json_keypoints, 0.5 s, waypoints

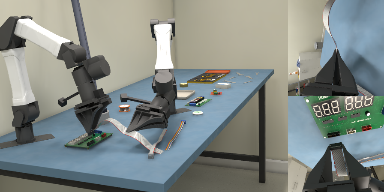R 267 -124 862, 26 19 -95, -59 81 0, 29. L 374 -30 863, 39 -77 -50, -33 39 -86, 1. Camera 1485 -531 1225, -87 44 -20, 46 88 -6
{"right": {"points": [236.0, -146.1, 975.3, 281.7, -143.4, 861.7, 252.7, -104.0, 861.5]}, "left": {"points": [327.7, 62.7, 923.4, 370.7, -26.0, 854.1, 377.9, -34.3, 872.6]}}

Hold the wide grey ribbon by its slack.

{"right": {"points": [237.3, -145.8, 973.2, 280.0, -139.1, 859.6, 256.9, -107.7, 859.4]}, "left": {"points": [328.6, 63.0, 922.7, 372.6, -25.5, 853.9, 379.2, -33.3, 871.1]}}
